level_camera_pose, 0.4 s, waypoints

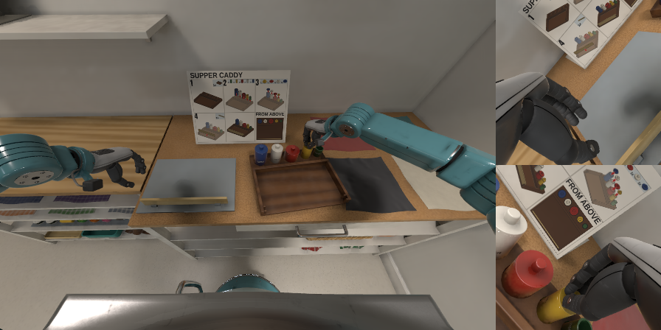R 235 456 461, 3 100 7, -31 -5 95, 3, tips 15 37 124, 21 50 124, 3 59 126. L -330 404 272, 0 100 0, -18 0 -98, 33, tips 15 -23 124, 21 -70 125, 4 -71 126. Base. Head 0 52. Camera 1355, 0 79 62, 100 0 0
R559614365503600507469495595003t500500500i500500500m500500500 L417601318500600500482500402033t500500500i500500500m500500500 B500500500 E500500

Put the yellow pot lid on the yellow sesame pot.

R559615365503600507469495595000t501512496i500494497m502492497 Li499499500m500499499 E499500
